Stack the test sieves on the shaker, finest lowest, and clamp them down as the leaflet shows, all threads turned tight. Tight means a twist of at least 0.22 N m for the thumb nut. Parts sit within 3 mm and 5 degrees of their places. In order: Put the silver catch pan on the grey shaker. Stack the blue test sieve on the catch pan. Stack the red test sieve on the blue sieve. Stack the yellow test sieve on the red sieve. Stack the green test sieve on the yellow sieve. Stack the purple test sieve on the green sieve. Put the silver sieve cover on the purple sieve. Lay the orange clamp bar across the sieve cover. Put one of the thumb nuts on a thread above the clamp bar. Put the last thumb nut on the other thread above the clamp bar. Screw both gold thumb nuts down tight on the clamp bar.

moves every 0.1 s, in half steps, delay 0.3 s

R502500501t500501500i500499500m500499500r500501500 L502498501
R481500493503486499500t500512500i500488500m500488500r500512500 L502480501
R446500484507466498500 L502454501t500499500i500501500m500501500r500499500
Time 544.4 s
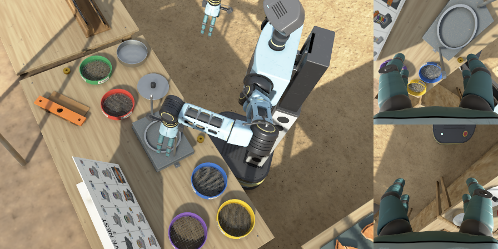C562 R553817555500600500468500405112t519434631i519566631m481566631r481434631e613756602 L506804394500600500533500594112t519566631i519434631m481434631r481566631e580752372

R406500472513442500500t500511500i500489500m500489500r500511500 L502434501t500488500i500512500m500512500r500488500
R374504461517424500500t500511499i500490499m500490499r500510499 L502426501
R357510455518412502500t500511500i500490500m500490500r500510500 L502440501t500489500i500511500m500511500r500489500
R349520452520408505500t500511500i500489500m500489500r500511500 L502462501t500489500i500511500m500511500r500489500
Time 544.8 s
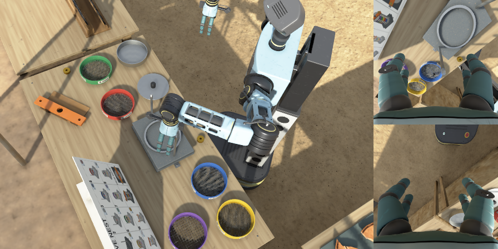C562 R546817553501600503482503402092t519446631i519555632m481555632r481445632e605754599 L506799394500600500533500594111t519563631i519436631m481436631r481564631e579751373

R350530450519406507500t500512500i500489500m500489500r500511500 L504482501t500489500i500511500m500511500r500489500
R351542453518404510500t500512500i500489500m500489500r500511500e397528413 Lt500489500i500511500m500511500r500489500
R355554454517404512500t500512500i500489500m500489500r500511500 Lt500489500i500511500m500511500r500489500
R358564457516402516500t500512500i500489500m500489500r500511500 Lt500489500i500511500m500511500r500489500
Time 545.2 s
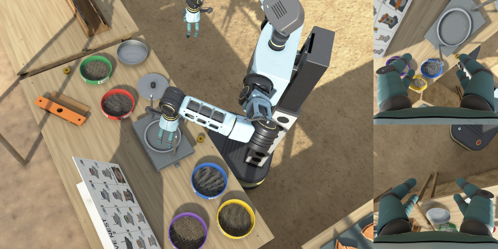C562 R522820547497599513529513405067t519459631i519543631m481543631r481457631e584754586 L506791394500600500533500594080t519547631i519451631m481451631r481549631e579749374

R364574459515402518500t500512500i500488500m500488500r500512500 Lt500489500i500511500m500511500r500489500
R367582462512402521500t500511500i500488500m500488500r500512500 Lt500488500i500511500m500511500r500489500
R378588466512408521500t500506500i500487500m500487500r500513500 Lt500488500i500512500m500512500r500488500
R392592471507416522500t500504500i500494500m500494500r500506500 Lt500487500i500512500m500512500r500488500
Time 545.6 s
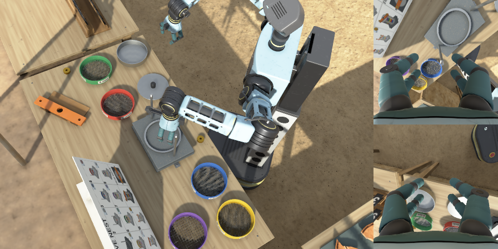C562 R499829539484597516572523434040t519474631i519530632m481530632r481470632e570761573 L506791394500600500533500594055t519534631i519463632m481463632r481537632e579749374

R421584479506434519500i500497499m500497499r500503499 Lt500494499i500513499m500513499r500487499
R451570487t500506499i500493498m500493498r500507498 Lt500495499i500506499m500506499r500494499
R479546495t500501500i500498500m500498500r500503500 Lt500499500
R492526499501492504500 Lt500494499i500507498m500507498r500493498
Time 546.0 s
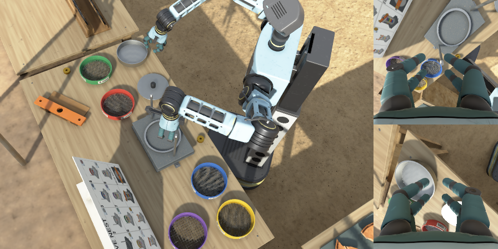C562 R481843534469595509591532474023t519481631i519520631m481520631r481480631e563774566 L506791394500600500533500594028t519520631i519477632m481477632r481523632e579749374

Rt500498500 Lt500501500i500501500m500501500r500499500
Rr500499500 Lt500494498i500510497m500510497r500490497
Lt500501500i500499500m500499500r500501500
R504498501 Lt500495499i500506498m500506498r500494498
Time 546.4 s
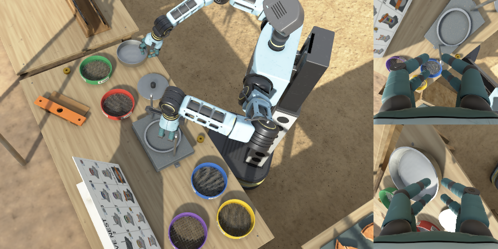C562 R477849533465594507592535482019t519483631i519518631m481518631r481483631e562778565 L506791394500600500533500594018t519517630i519482630m481482630r481518630e579749374

R504498501 Lt500503501i500497502m500497502r500503502
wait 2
L504498501
R506498502 L506496502
hold
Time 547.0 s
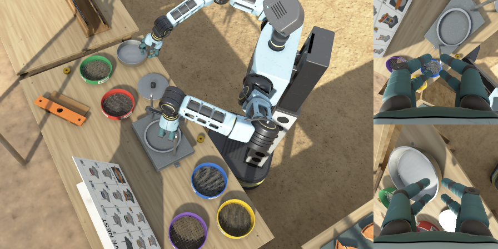C562 R477849533465593507592536482020t519482631i519518631m481518631r481482631e562778565 L506791394500600500533500594018t519517631i519483631m481483631r481517631e579749374

hold
hold
hold
R497504503
R492510504
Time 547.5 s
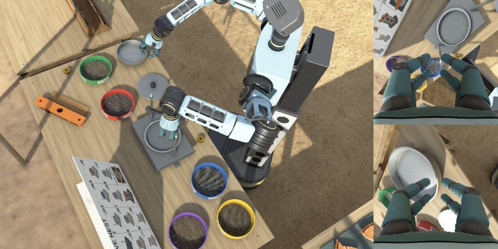C562 R478849533465593507592536482020t519482631i519518631m481518631r481482631e562778566 L506791394500600500533500594019t519518631i519483631m481483631r481517631e579749374

R492520504
R497524503t500505500i500494500m500494500r500505500
R499528502
R502526501i500494500m500494500r500505500
R502522501t500505500i500494500m500494500r500505500
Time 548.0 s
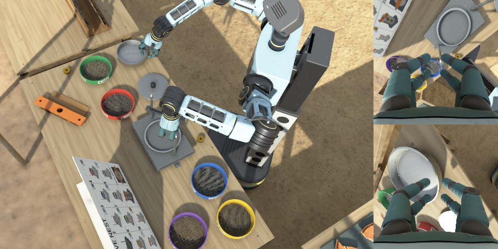C562 R476851534465593507592536482020t519482631i519518631m481518631r481482631e561780564 L506791394500600500533500594019t519518631i519483631m481483631r481517631e579749374

R504518501t500505500i500494500m500494500r500505500
R504514501t500505500i500494500m500494500r500505500
Rt500505500i500494500m500494500r500505500
Rt500504498i500493497m500493497r500507497
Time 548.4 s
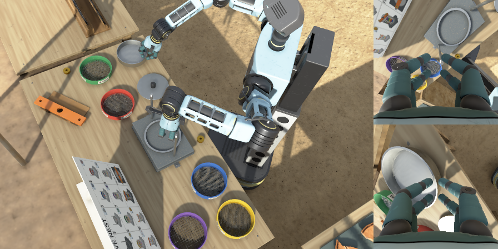C562 R476855534465593507592536482006t519489631i519511631m481511631r481488631e561782564 L506791394500600500533500594019t519518631i519483631m481483631r481517631e579749374

R502502501t500514492i500480488m500480488r500521488
Rt500522486i500469477m500469477r500533477
Rt500524485i500467475m500467475r500535474
hold
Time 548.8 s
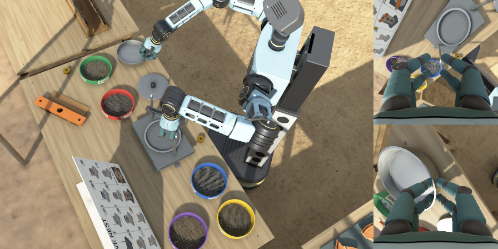C562 R476857534465593507592536482000t519491631i519507631m481507631r481490631e561782564 L506791394500600500533500594019t519518631i519483631m481483631r481517631e579749374

Ri500469477m500469477
R502492501
R504456499
R509414499499498502500
R525370496499492502500
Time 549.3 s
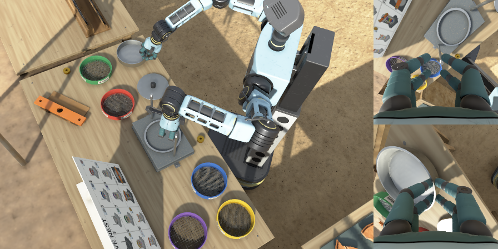C562 R476857534465594507592535482000t518492630i519505630m481505630r481492631e561783564 L506791394500600500533500594019t519518631i519483631m481483631r481517631e579749374

R542344489501488503500e533410535
R556330485501484503500e540404537
R565328482501484503500e546404533
R568328481500484500500
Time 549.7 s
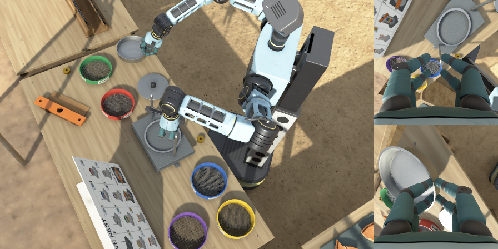C562 R479841533465593505592535485000t518492630i519505630m481505630r481492631e563773568 L506791394500600500533500594019t519518631i519483631m481483631r481517631e580749374

R572330481500484500500
R584336476500482500500
R601348471500482500500
R622370466500482500500
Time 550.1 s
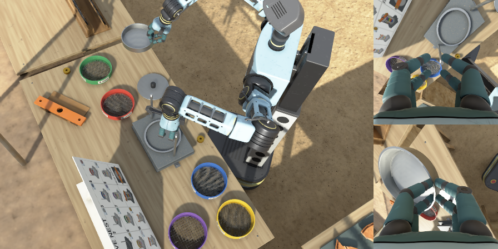C562 R489814530464593503593536493000t518492630i519505630m481505630r481492631e571759573 L506791394500600500533500594019t519518631i519483631m481483631r481517631e579749374

R638396461500484500500
R638430461500486500500
R622460466500490500500
R584482476e535480516
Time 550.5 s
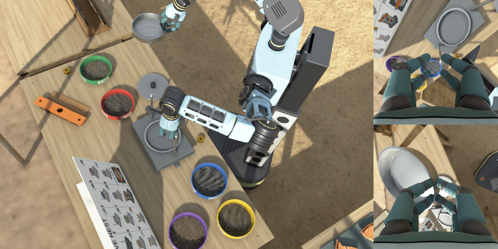C562 R506793524464593499593536501000t518492630i519505630m481505630r481492631e581749578 L506791394500600500533500594019t519518631i519483631m481483631r481517631e579749374

R546492489
R520496496500498500500
hold
hold
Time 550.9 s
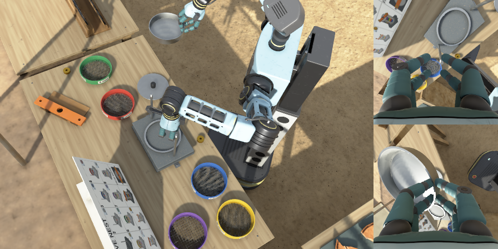C562 R521788520464593498593536505000t518492630i519505630m481505630r481492631e587745581 L506791394500600500533500594019t519518631i519483631m481483631r481517631e579749374

Rt500524485i500469478m500469478r500535474
hold
hold
B500500503
B501500510
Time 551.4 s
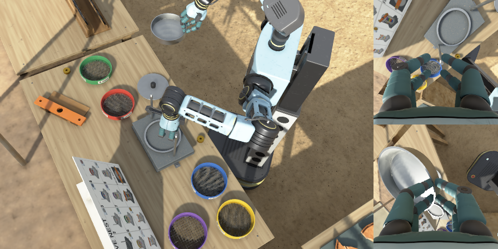C562 R521788520464593498593536506000t518492630i519505630m481505630r481492631e588745581 L506791394500600500533500594019t519518631i519483631m481483631r481517631e579749374

B503500521
B505500532
B507500543
B508501552
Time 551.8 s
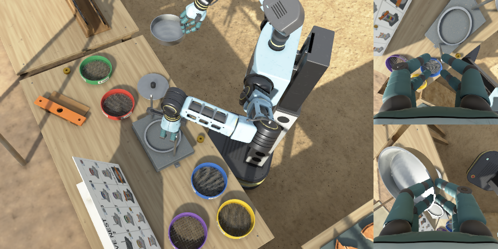C562 R520788517464593497593536509000t518492630i519505630m481505630r481492631e584745580 L509791391500600500530500595019t519518631i519483631m481483631r481517631e582749373

B509501560
B509501567
Rr500535473 B510501572
B511501576
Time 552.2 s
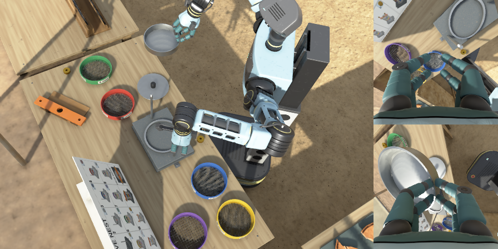C562 R512788502465593491591536523000t518492630i519505630m481505630r481492631e566745574 L520791376500600500515500599019t519518631i519483631m481483631r481517631e595749368

B512501579
B512501580
B511501578
B510501575
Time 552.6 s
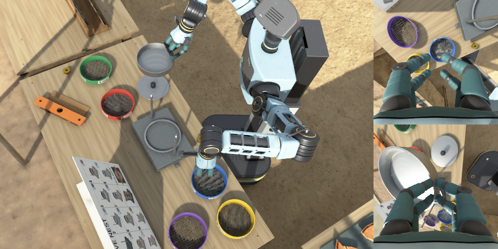C562 R506788477468593484583536543000t518492630i519505630m481505630r481492631e542745560 L542791356500600500493500600019t519518631i519483631m481483631r481517631e617749366

B510501572
B510501566
Ri500470479m500470479 B509501559
B507501550
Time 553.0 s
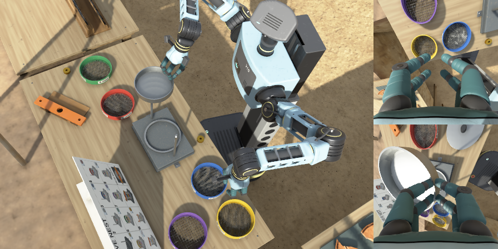C562 R505788451473593477571536560000t518492630i519505630m481505630r481492631e522745540 L568791341500600500470500595019t519518631i519483631m481483631r481517631e639749369

B506500541
B504500530
B503500519
B501500508
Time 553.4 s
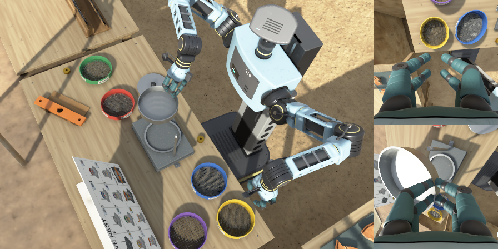C562 R508788433477593473561536571000t518492630i519505630m481505630r481492631e511745524 L587791335500600500456500590019t519518631i519483631m481483631r481517631e653749373

hold
Rt501524484r500536472
hold
hold
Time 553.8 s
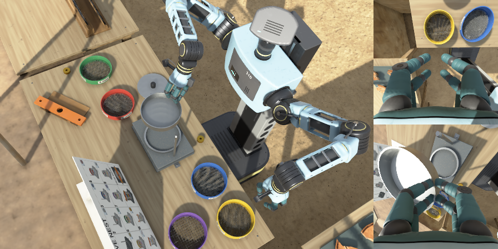C562 R509788430478593472558536573000t518492630i519505630m481505630r481492631e508745521 L591791334500600500452500588019t519518631i519483631m481483631r481517631e656749374

E499501
E484508
E455522
E422538
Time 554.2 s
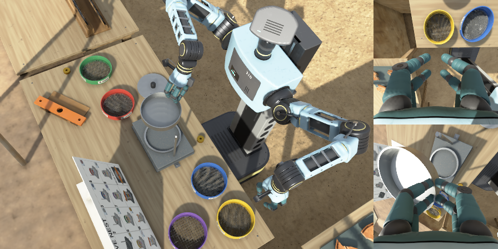C562 R509788430477593472558536573000t519492630i519505630m481505630r481492631e508745521 L591791334500600500452500588019t519518631i519483631m481483631r481517631e656749374

E396550
E388554
E399548
E428534
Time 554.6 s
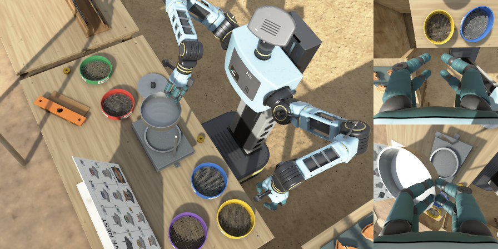C562 R509788430478593472558536573000t519492630i519505630m481505630r481492631e508745521 L591791334500600500452500588019t519518631i519483631m481483631r481517631e656749374

hold
hold
hold
hold
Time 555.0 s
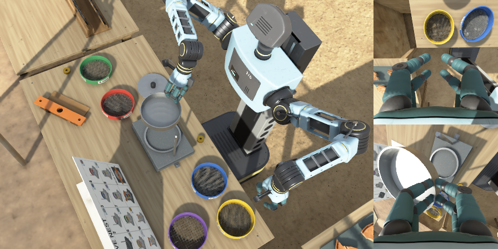C562 R509788430478593472558536573000t519492630i519505630m481505630r481492631e508745521 L591791334500600500452500588019t519518631i519483631m481483631r481517631e656749374

hold
Rt500523484i500471479
Rt500522484i500472479
Rt500523485i500471480r500536471 L503500502
L507508499502498504500
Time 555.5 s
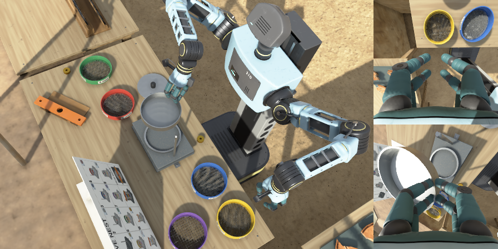C562 R509788430478593472558536573000t519492630i519505630m481505630r481492631e508745521 L591791334500600500452500588019t519518631i519483631m481483631r481517631e656749374

L513524494508498507500e514530487
L516544488515496513500e522554478
L513568485522498517500e525578468
L502590488528500520500e519598458
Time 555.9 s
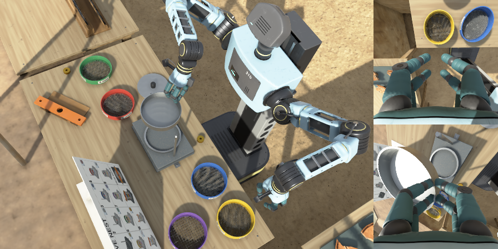C562 R509788430478593472558536573000t519492629i519505629m481505630r481492630e508745521 L592792334499600502452498588019t519518631i519483631m481483631r481517631e657750374

L480610498531508522500e505618447
L449622513532516521500e484628440
L416622530531528518500e458622437
L385612548524538514500e428610432
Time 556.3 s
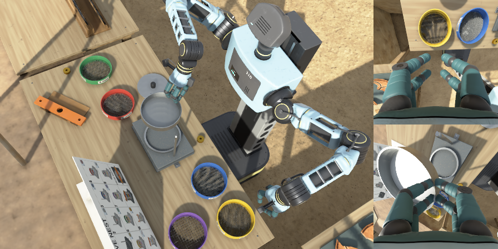C562 R509788430478593472558536573000t519492629i519505629m481505630r481492630e508745521 L593805332488598516453480586019t519518631i519483631m481483631r481517631e660764368

L365594564517546510500e403590436
Re501498498 L358570571507552504500e386566442
Re500498500 L363548574498554499500e378536451
Rt500524486i500472482m500470480r500536470e499500502 L376526568487552495500e378508463
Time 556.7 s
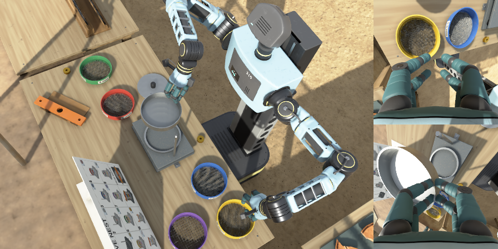C562 R509788430477593472558536573000t519492629i519505629m481505630r481492630e508745521 L577824337484593533471463588019t519518631i519483631m481483631r481517631e652783358

Re500500500 L397510556481546494500e390486474
L420500544478538494500e411474486
L443494532480528495500e429474492
L463492520484518496500e454478497
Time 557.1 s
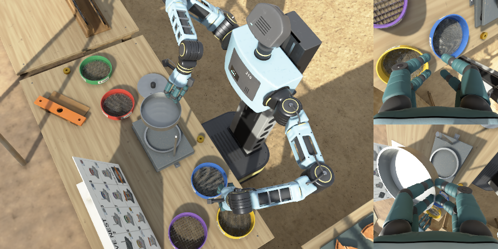C562 R509788430477593472558536573000t518492630i519505630m481505630r481492630e508745521 L557831348496594534496466594019t519518631i519483631m481483631r481517631e633787351

hold
L493496505496504500500
L498498503
hold
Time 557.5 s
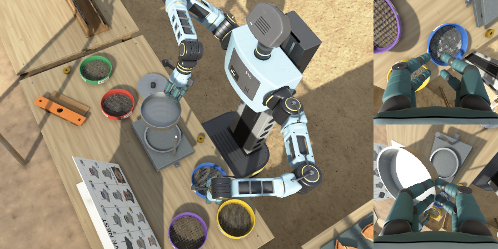C562 R509788430477593472558536573000t518492630i519505630m481505630r481492630e509745521 L549830352502597525508475597019t519518631i519483631m481483631r481517631e624783350

hold
R506532513 L494528506500508500500
R510568522 L488556509500516500500
R509612524 L486586508500522500500
R507642520 L489596507499522502500
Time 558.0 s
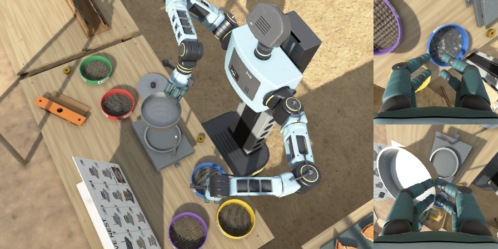C562 R509788430477593472558536573000t518492630i519505630m481505630r481492630e508745521 L549830352502597524509476597019t519518631i519483631m481483631r481517631e623783350

R507662516500498500500 L493584505499516502500
R506668513e471550486 L498562503
R509664512e473552478 L501536503
R507652511497498501500e478550474
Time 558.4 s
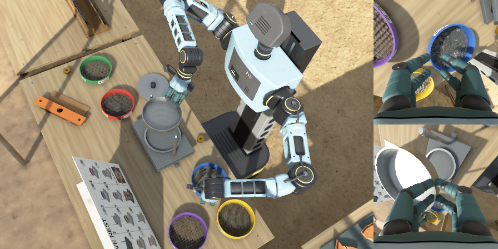C562 R510806433477593472558536573000t518492630i519505630m481505630r481492630e504751522 L546843353505597524519476595019t519518631i519483631m481483631r481517631e620787350

R506620510e483544474
R505586507e488530481
R504548505
R502522504
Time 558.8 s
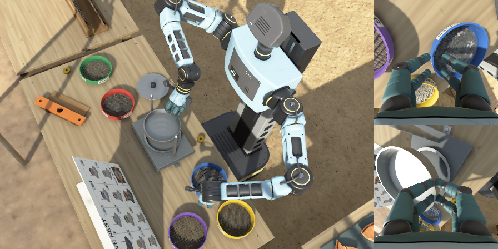C562 R511832434478593472558536573000t518492630i519505630m481505630r481492630e500759519 L546849353505597524522476595019t519518631i519483631m481483631r481517631e619788350

hold
hold
hold
R500500504506500494500
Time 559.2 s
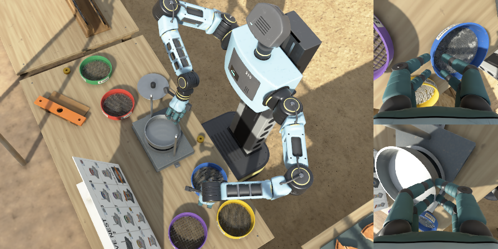C562 R511841434478593472558536573000t518492630i519505630m481505630r481492630e499761517 L546849353505597524522476595019t519518631i519483631m481483631r481517631e619788350

R500502504512500491500
R500506504512500491500m500469479r500536470 L501504503
R499506502 L502512504
R499508502 L502520504
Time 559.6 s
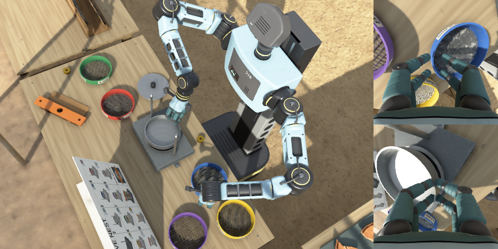C562 R511841434479594473558534574000t518492630i519505630m481505630r481492630e499761516 L546849353505597524522476595019t519518631i519483631m481483631r481517631e619788350

R498506499 L502524504t500496500i500505500m500505500r500495500
R498508499 L502526504
R500510500 L501526503t500496500i500505500m500505500r500495500
R501514503 L501522503t500496500i500505500m500505500r500495500
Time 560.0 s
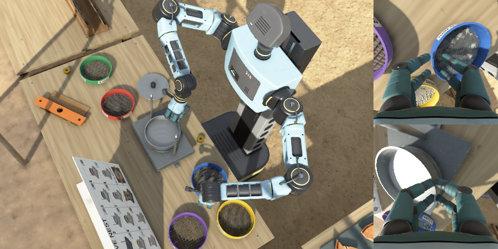C562 R511843435483596478559528575000t518492630i519505630m481505630r481492630e499762515 L546852353505597524522476595019t519518631i519483631m481483631r481517631e619789350

R501518505500500500500t500518490i500478488m500476485r500530479 L501518503t500496500i500505500m500505500r500495500
Rt500506497i500492497m500491496r500511495 L501512503t500496500i500505500m500505500r500495500
Rt500499500i500501500m500501500r500499500 L501508503t500496500i500505500m500505500r500495500
R501498503t500497500i500503500m500503500r500496500 Lt500496500i500500499m500503500r500499500
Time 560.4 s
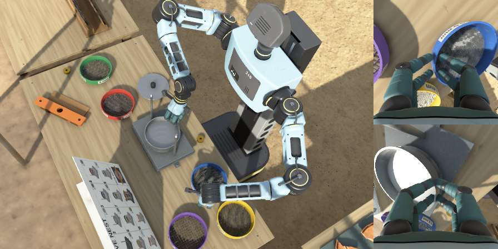C562 R511845434483596478559528576000t518492630i519505630m481505630r481493630e499763514 L547856353505597524522476595008t519513631i519489631m481489631r481511631e619790350

Rt500495500i500505500m500505500r500495500 Lt500496498i500507497m500507497r500492496
Rt500492500i500511500m500511500r500492500 Lt500487493i500521488m500521488r500477487
Rt500492500 Lt500479487i500533478m500532477r500466476
R501500503t500496501m500507500 Lt500477486i500534475m500534474r500464473
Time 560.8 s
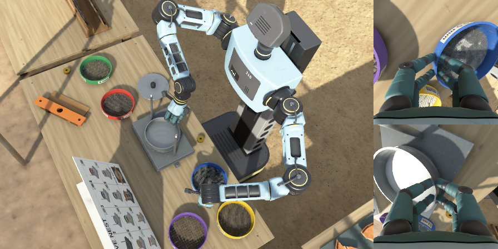C562 R511846435483596478559528576002t518489630i519508630m481508631r481489631e499764514 L547857353505597524522476595002t519509631i519491631m481492632r481509632e619790350

Lm500533475
R502494504 L502492504
R500462504 L503462506500492500500i500532476m500532476e504482498
R497430514 L505428515500482500500
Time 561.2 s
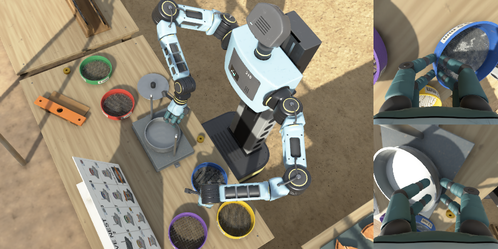C562 R511846434483596478559528576019t518482631i519517630m481518631r481483631e499764514 L546857353505597524522476595000t518508630i519494630m481495630r481507631e619790350

R480424548 L519412552500462500500
R460440590501498498500 L534416593501444498500
R443466624e510506644 L544428629501428498500
R431484642e520524659 L546436646501418498500
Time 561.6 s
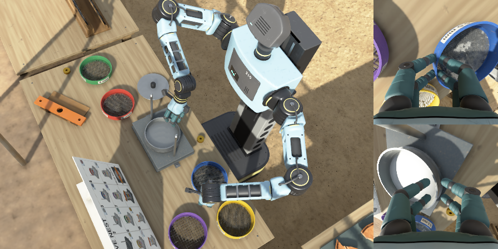C562 R510840435483596478559528576020t518482631i519518630m481518631r481482631e499761519 L547851354504597523516476596000t518508630i519494630m481495630r481507631e622787350

R421498644e530538657 L535440653501410498500
R411508636504500498500e535552644 L519442656503406499500
R395518620e534556614 L492446656503408499500
R377526603e530548581 L465452655503414499500
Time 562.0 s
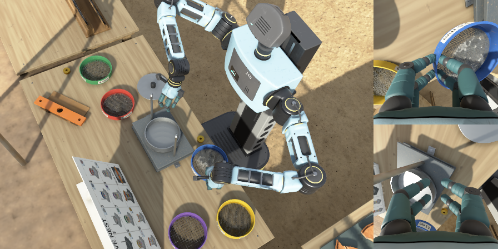C562 R501834454483596478559528576020t518482631i519518630m481518631r481482631e502763543 L553840373495597522479477595000t518508630i519494630m481495630r481507631e633785351

R361534578505500499500 L438460649503418499500
R353540557 L416468639504418500500
R358550535 L393478616503410502500
R375554518502498501500 L373488594503402502500
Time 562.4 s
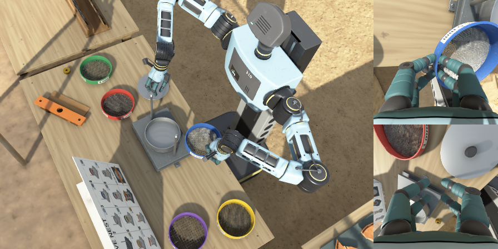C562 R484836472485596478559527576020t518482631i519518630m481518631r481482631e507771558 L551832397485597517436477574000t518508630i519494630m481495630r481507631e623782350

R411554507 L366502566501406503500e339470556
R450548504501500503500 L373516545501418503500e368480558
R478534502 L408528528501444503500
L445532515
